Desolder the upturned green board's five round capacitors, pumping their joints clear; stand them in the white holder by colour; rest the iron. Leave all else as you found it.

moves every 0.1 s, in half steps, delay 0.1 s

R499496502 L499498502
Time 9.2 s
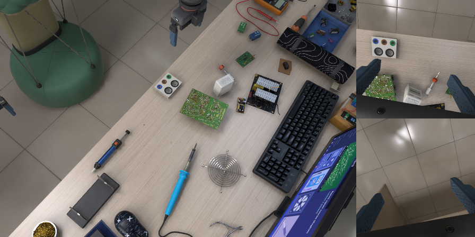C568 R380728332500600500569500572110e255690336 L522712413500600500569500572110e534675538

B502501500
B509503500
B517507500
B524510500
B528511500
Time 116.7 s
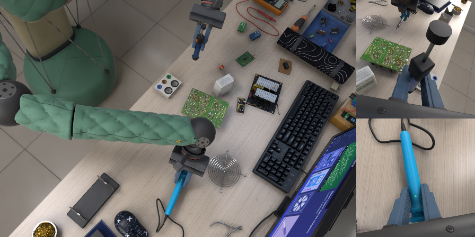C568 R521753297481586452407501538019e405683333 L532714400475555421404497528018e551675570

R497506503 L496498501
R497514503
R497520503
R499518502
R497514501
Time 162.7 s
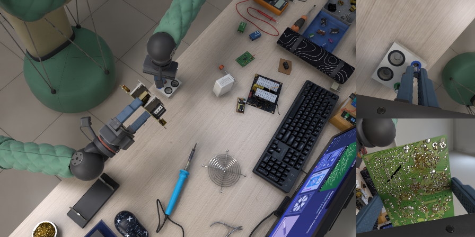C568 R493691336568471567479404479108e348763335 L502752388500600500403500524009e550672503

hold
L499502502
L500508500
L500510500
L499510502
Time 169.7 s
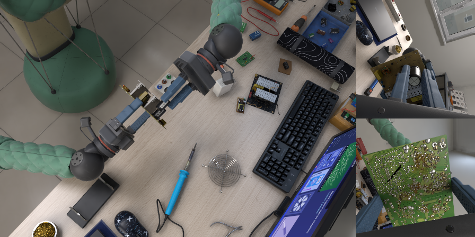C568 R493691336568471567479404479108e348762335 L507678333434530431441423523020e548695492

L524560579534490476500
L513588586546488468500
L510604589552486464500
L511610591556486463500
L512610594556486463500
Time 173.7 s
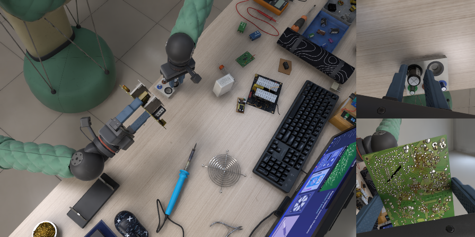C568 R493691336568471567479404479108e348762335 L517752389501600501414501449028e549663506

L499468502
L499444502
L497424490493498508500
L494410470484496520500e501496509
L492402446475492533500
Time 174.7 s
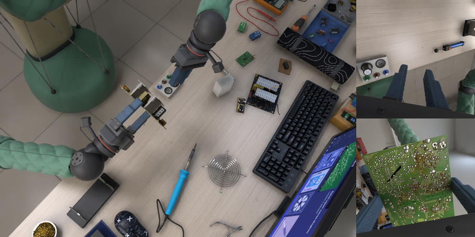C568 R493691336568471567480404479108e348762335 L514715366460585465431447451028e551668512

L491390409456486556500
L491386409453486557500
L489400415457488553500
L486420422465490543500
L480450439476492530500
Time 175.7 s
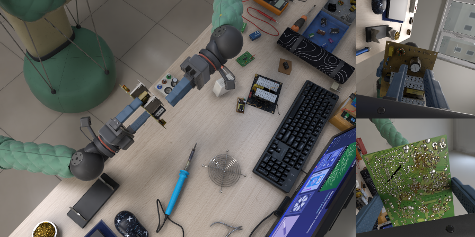C568 R493691336568471567479404479108e348762335 L508684336434529431479404479028e550692498

hold
hold
L489500494
L482504485
L479508482500502500500
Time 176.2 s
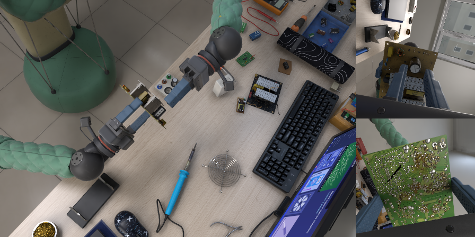C568 R493691336568471567479404479108e348762335 L507685334433529431479404480028e550693497

L482506485
L485502488
L489500494
L494498498
L497498501500500500496
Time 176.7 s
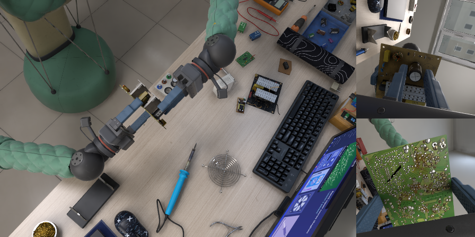C568 R493691336568471567479404479108e348762335 L503687330433529432479404480028e548693493

hold
hold
L501496504500500500496
hold
L501496504500500500496
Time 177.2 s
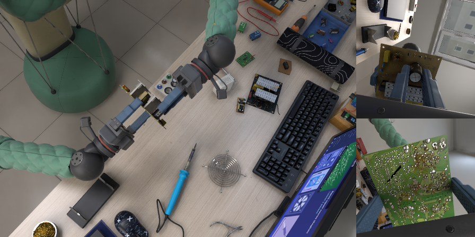C568 R493691336568471567479404479108e348762335 L503687330433529432479404479021e548693492

hold
L499496502500500500496
hold
hold
hold
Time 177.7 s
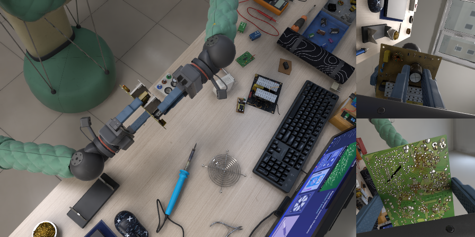C568 R493691336568471567479404479108e348762335 L503687330433529432479404479020e548693492

L502496505
L505494508
L510492514
L516490521
L529486536
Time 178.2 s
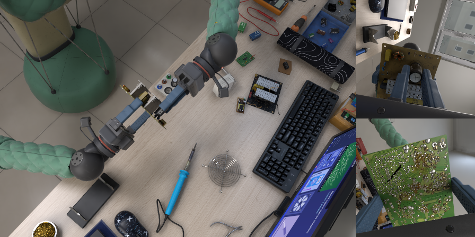C568 R493691336568471567479404479108e348762335 L505686332433529432479404479020e549693493

L540490553502502494500
L531526573512512474500
L508570584522526451500e506452524
L497602590530532434500e502432513
L493612593534536430500
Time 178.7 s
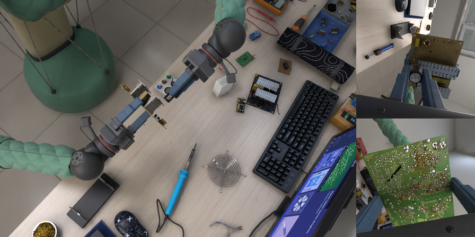C568 R493691336568471567479404479108e348762335 L510695348435550443456414474020e552688503

L497618597537536428500
L498618597538536426500
L501612596536536426500
L502608594535536428500e484442473
L503602586533532433500
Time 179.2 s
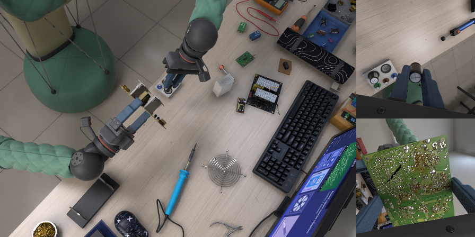C568 R493691336568471567479404479108e348763335 L510725372470594482409467477020e551671506

L502590569528526446500
L501578543516516468500
L500562517507506486500
L502546507
L499532504
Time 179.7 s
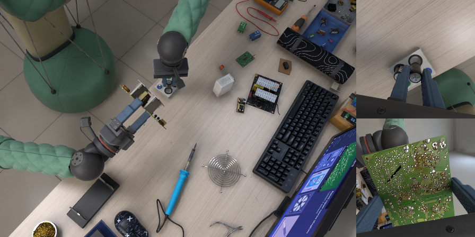C568 R493691336568471567479404479108e348762335 L510746383500600501401500488020e548665501

L499516504
hold
hold
hold
L500502500
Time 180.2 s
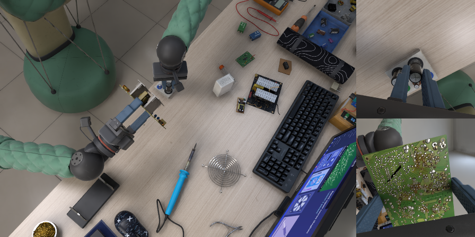C568 R493691336568471567479404479108e348762335 L510749383500600501401501488020e549667501

L500506500
L500508500
L501508503
L499510502
L499510502
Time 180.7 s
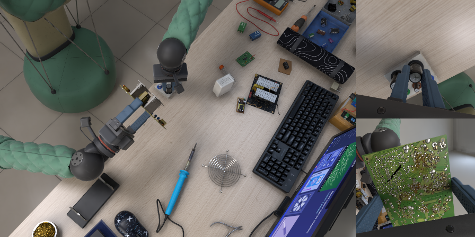C568 R493691336568471567479404479108e348762335 L510751383500600501401500488020e549668500

Le499510491
hold
hold
hold
hold
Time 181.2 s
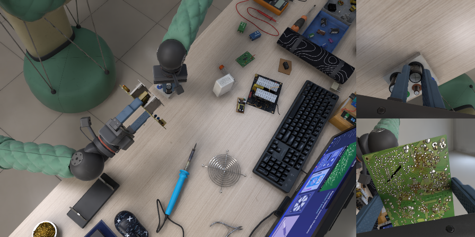C568 R493691336568471567479404479108e348762335 L510753383500600501401500488020e549669500

L499498502499500502510
L499498502499500502508
hold
hold
L501492504
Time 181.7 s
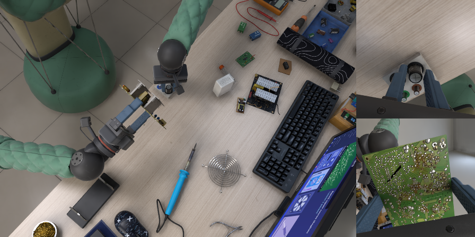C568 R493691336568471567479404479108e348762335 L510753383500600500401500488028e549669500

L501486504
L499472502
L499456502
R504500506497500503500 L502440507e496476501
R515508512488498509500 L505432515
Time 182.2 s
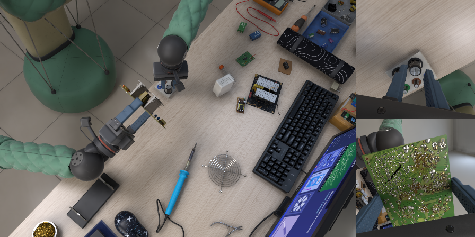C568 R493691336568471567480404479108e348762335 L510746383500600500401500488028e549667501

R533522525474496518500 L512430532
R552538538460494528500 L520438556
R563548544451492535500 L526450574
R567554544445492540500e556394459 L529454583
R564554540444492541500 L528456585
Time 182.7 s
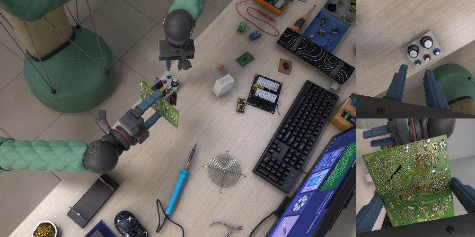C568 R505701344567507574501400509108e353749328 L515732395500600500401500488028e550660513

R561554537442492541500 L527454584e507490579
R560554535443492539500 L528456585e503490578
R560552535445494540500 L529456583
R559550532445494540500 L524462573
R559546532445492540500 L519468558
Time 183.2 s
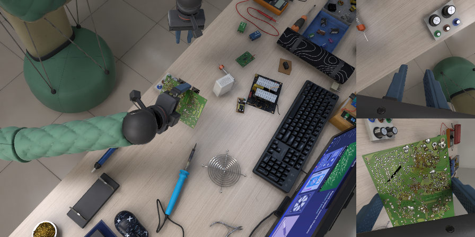C568 R520716353549563560531423556108e371722322 L522721416500600500401500488028e551656537

R557546531445492540500e619414529 L510480538
R557546530445492540500e628412540 L505488517
R554542526446492538500
R552542527448492536500
R544544525457494531500
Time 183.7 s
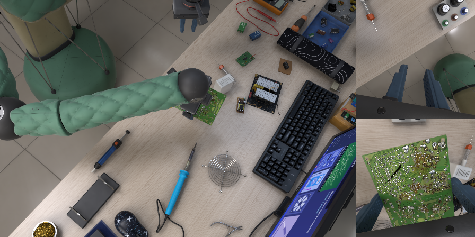C568 R535729360518596522544472585108e399700329 L524718422499600500401499488028e551657546

R534546519466496524500
R521552512477496515500
R508558507488498509500e541516528
R501554504 Le502502490
R497540501
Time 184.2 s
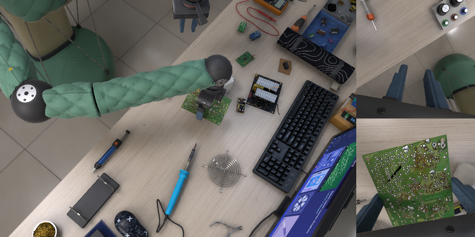C568 R542744363501600500544500590108e416694340 L524718422499600500401499488028e551657545

R497520501
R497512503
hold
hold
hold
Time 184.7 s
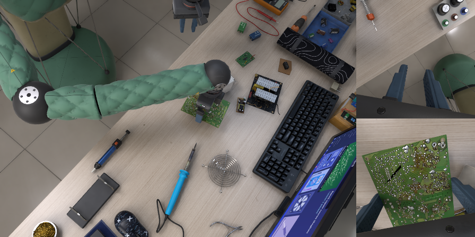C568 R542749363501600500544499590108e417696340 L524718422499600500401499488028e551656545

hold
hold
R496496499
R492496497 L494498498
hold
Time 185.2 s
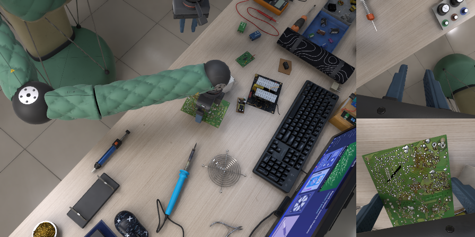C568 R542749363502600500544499590108e416696340 L524718422499600500401499488028e551656545

hold
hold
R497502501
R497510501497498501500
R497512501
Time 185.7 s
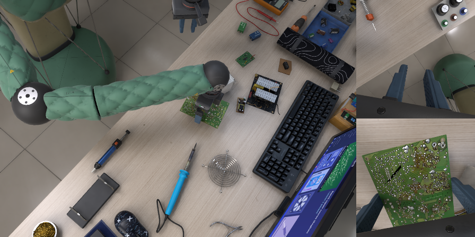C568 R542750363501600500544499590108e416697340 L524718422499600500401499488028e551656545

R499506502
R497502501
R497500501
hold
hold
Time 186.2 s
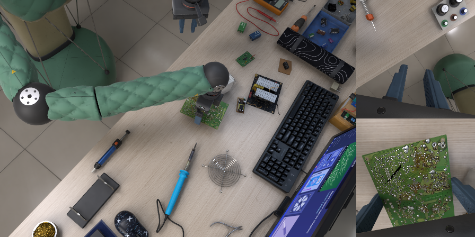C568 R542752363501600499543500590108e416698340 L524718422499600500401499488028e551656545

hold
R496498499500500500510
hold
R497496501
R497490501
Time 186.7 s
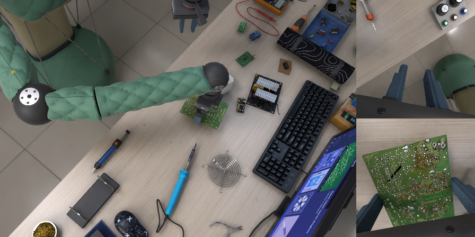C568 R542752363501600499543500590110e416698340 L524718422499600500401499488028e551656545

R497480501
R496472499
R496456499500498500500
R495434496500496500500
R490430479498484506500
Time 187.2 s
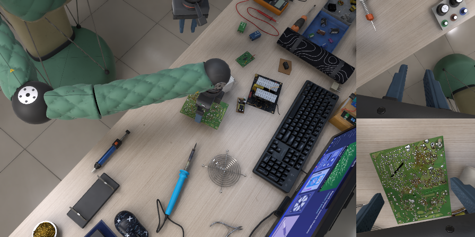C568 R542745363501600499542500591110e416696340 L524718422499600500401499488028e551656545

R482454457495466513500
R474480437493450519460
R471494423492440521460
R468498418492436523460e514480509
R467498416492434523460
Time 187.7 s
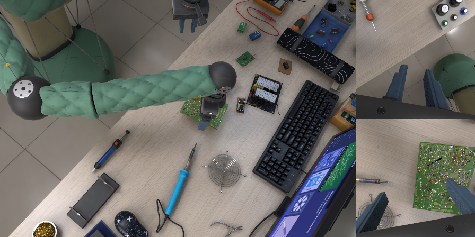C568 R537738349489599493505508600085e416689340 L524718422499600500401499488028e551656545

R468496418490434522474
R471500417490434522500
R472498415489432524500
R472498415489434524500e503482503
R472498415489434524500
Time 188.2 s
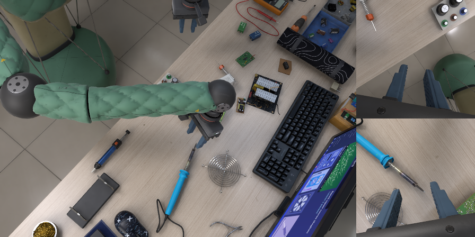C568 R530738327479594475447511584048e415683339 L524718422499600500401499488028e551656545

R472496415490434522500
R475500418492436523500
R477508428492442521500
R483520447494456515500
R489530472495478507500e504516501
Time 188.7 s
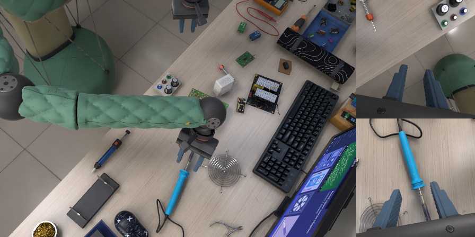C568 R524740307480588456410501543048e409679335 L524718422499600500401499488028e551656545

R496530492497492501500
hold
R497502501
hold
hold
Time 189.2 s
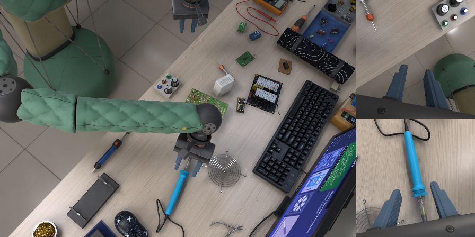C568 R524745305482587454407500537048e407680334 L524718422499600500401499488028e551656545

hold
hold
R493518491
R489538479502500501500
R483554470
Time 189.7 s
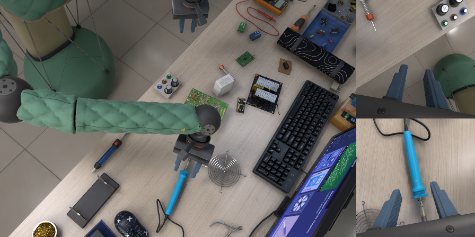C568 R523747303482587454407500537048e407681334 L524718422499600500401499488028e551656545

R483552470
R487542478501502498500
R491524488
R495506496
R496500499500500500460
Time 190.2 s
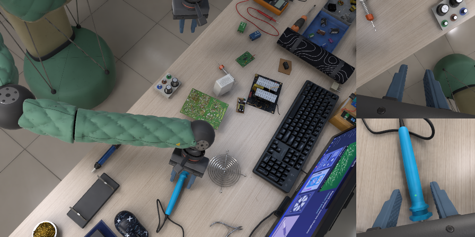C568 R521758298481587455407500538048e406688333 L524718422499600500401499488028e551656545

R498496499500500500460
R497498501500500500460
R497498501500500500460
hold
hold
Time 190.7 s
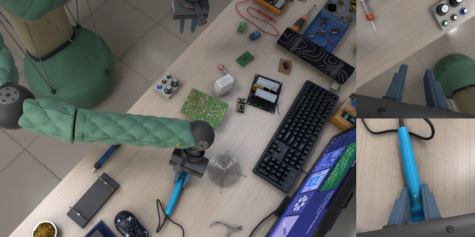C568 R521758298481587455407500538019e406688333 L524718422499600500401499488028e551656545

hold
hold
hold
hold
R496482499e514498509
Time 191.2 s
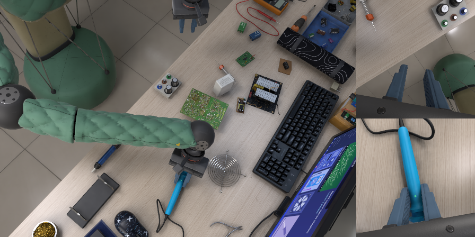C568 R521758298481587455407500538019e406688333 L524718422499600500401499488028e551656545

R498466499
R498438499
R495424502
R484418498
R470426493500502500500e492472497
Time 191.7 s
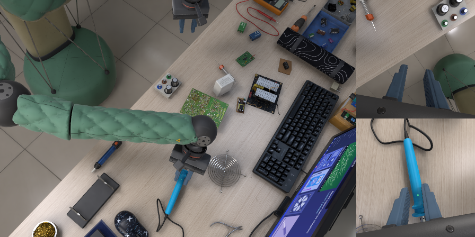C568 R521746298481587455407500538020e405682333 L524718422499600500401499488028e551656545

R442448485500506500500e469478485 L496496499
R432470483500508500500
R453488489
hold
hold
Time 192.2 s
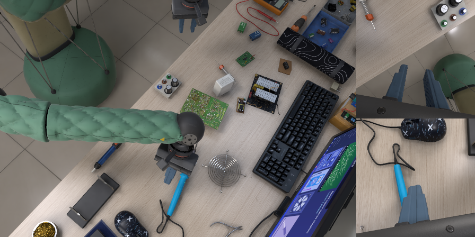C568 R510737295480587455409500541000e394676328 L523718422500600500401500488028e551656545

hold
hold
R497498501500500500540
R510504508501498498540
R525512518503496499540
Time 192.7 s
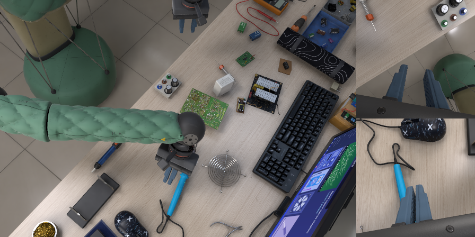C568 R510737295480587456409500541014e394676328 L524718422499600500401499488028e551656545

R547524530503494499523
R561532537503494497500
R555530535503494497500
R538518525503496499500
R517508513
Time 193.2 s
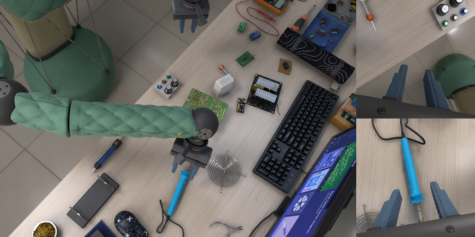C568 R523744302483589457407500537048e404681332 L524718422499600500401499488028e551656545

hold
R496496499501500498500
hold
hold
R495518492e518518509
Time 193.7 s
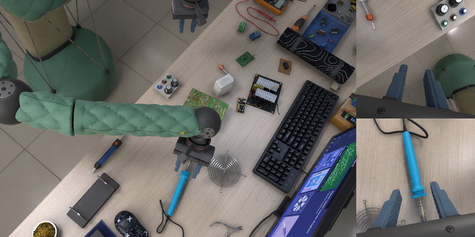C568 R524745303483589458407500536048e407682334 L524718422499600500401499488028e551656545

R490540481e512526507
R486554474
R486552474
R490542479
R493524489
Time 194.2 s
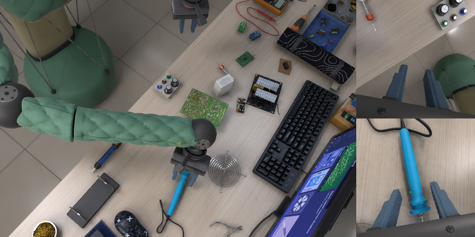C568 R522756298483589458407500536048e406686333 L524718422499600500401499488028e551656545

R497506497
R496500501500500500460
R497498501500500500460
R497498501500500500460
R498498499500500500468
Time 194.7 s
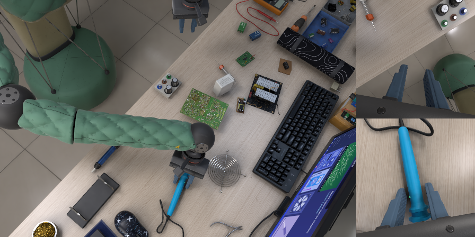C568 R522759297483589458407500536021e406688333 L524718422499600500401499488028e551656545

hold
hold
hold
hold
R497482501
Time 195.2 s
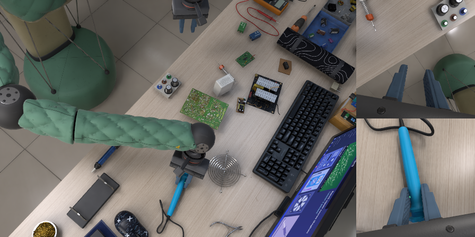C568 R522759297483589458407500536019e406688333 L524718422499600500401499488028e551656545

R497464501
R497438501
R494422500e510470508
R485418499e503468503
R470428495498502499500e493474495
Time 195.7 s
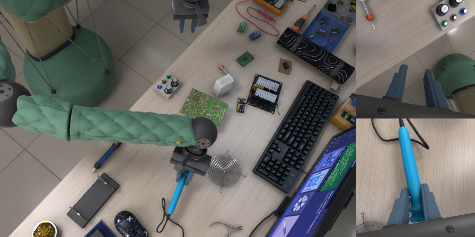C568 R522746297483589458407500536019e405683333 L524718422499600500401499488028e551656545

R441448487498506499500e468484482
R414470479499510502500e446490474
R389484472499512502500e421498465
R378492472497514501500e413500464
R372496470497514501500
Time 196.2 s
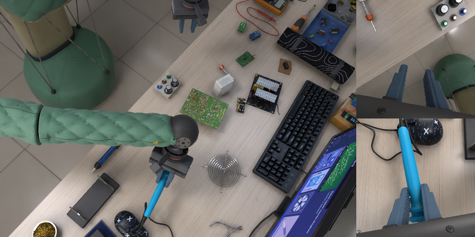C568 R503737293480588457410500543019e390676326 L524718422499600500401499488028e551656545

R377496474499514504500
R376496472499514504500
R374496471499514502500e408502479
R376498472499514502500
R376498472497514501500
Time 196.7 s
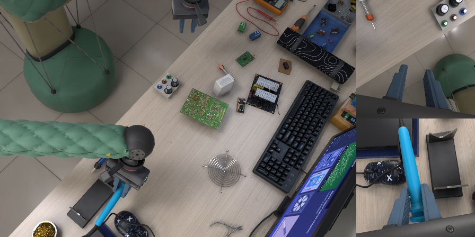C568 R472737285474587458415500553019e362675317 L524718422499600500401499488028e551656545

R387506476497512503500
R409512481499510502500
R442530489499508502500e474516497
R474540495
R494538500
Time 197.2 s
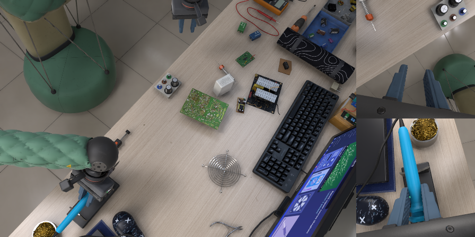C568 R449742280470586460420500560019e341677315 L523718422500600500401500488028e551656545

R497526501
R499510504
R499500504
hold
hold
